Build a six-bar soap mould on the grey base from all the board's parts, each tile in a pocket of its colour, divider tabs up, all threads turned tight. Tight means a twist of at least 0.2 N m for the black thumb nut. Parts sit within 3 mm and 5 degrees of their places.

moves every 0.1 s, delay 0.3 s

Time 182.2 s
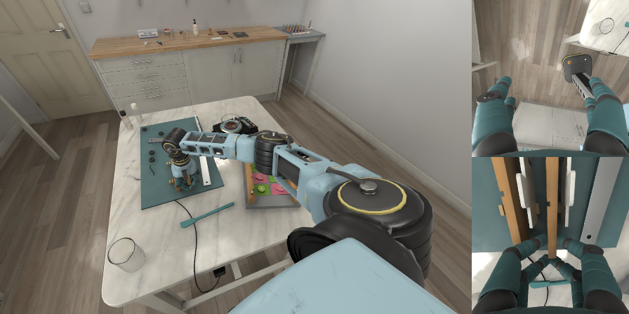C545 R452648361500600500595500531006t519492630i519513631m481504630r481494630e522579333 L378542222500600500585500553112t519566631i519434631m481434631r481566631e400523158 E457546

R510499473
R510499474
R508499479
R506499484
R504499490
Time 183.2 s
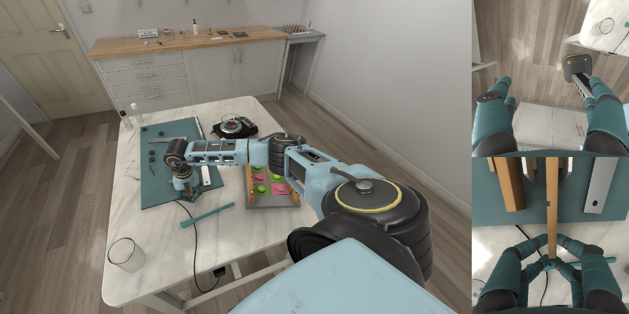C545 R456648347500600501595500531006t519492630i519513631m481504630r481494630e531581334 L378542222500600500585500553112t519566631i519434631m481434631r481566631e399523158 E457546

Rt500499500i500500501m500499500r500499500
Rt500498500i500502500m500502500r500498500
Rt500496500i500504500m500504500r500496500
Rt500491500i500509499m500514500r500489500
Rt500490500i500509499
Rt500494500i500504500
Ri500499500m500505500r500496500
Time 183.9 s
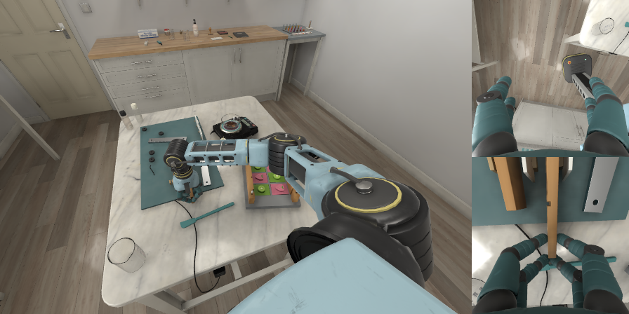C545 R456648347500600500595500531012t519489630i519516631m481506631r481491631e531581334 L378542222500600500585500553112t519566631i519434631m481434631r481566631e399523158 E457546

Rr500498500
Rt500500501
Rm500501500r500499500
Ri500499500
hold
hold
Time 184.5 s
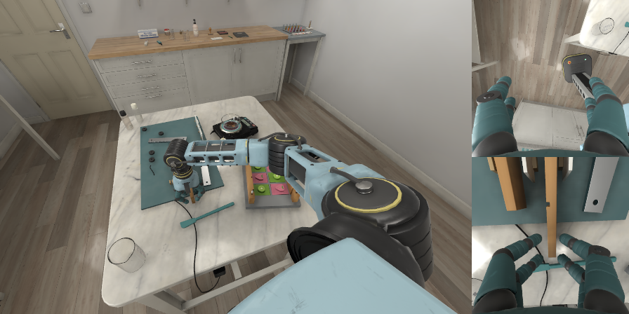C545 R456648347500600500595500531025t519480631i519521631m481520631r481480631e531581334 L378542222500600500585500553112t519566631i519434631m481434631r481566631e399523158 E457546

R501489500t500498500i500501500m500502500r500498500
R500478502
R497466513m500501500
R494463527i500501500
R491475539
R489491544
R491507534
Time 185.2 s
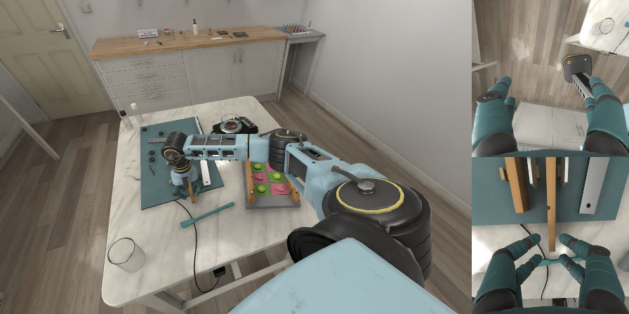C545 R455641349500600501595500531027t519478631i519521631m481522631r481478631e531579335 L378542222500600500585500553112t519566631i519434631m481434631r481566631e399523158 E457546

R495514521
R499513508
hold
hold
hold
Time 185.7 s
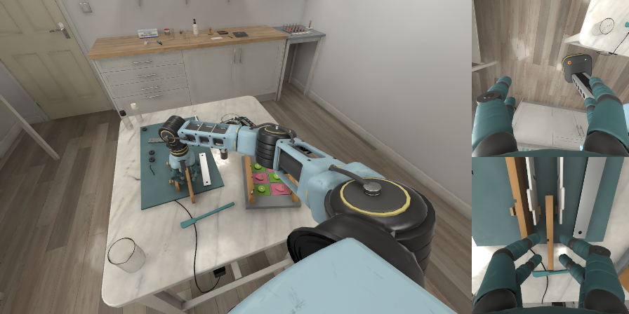C545 R452639363500600500595500531028t519478631i519521631m481522631r481478631e523576335 L378542222500600500585500553112t519566631i519434631m481434631r481566631e400523158 E457546

hold
R501506499
R501511499500499500500
R501517499
R501520499
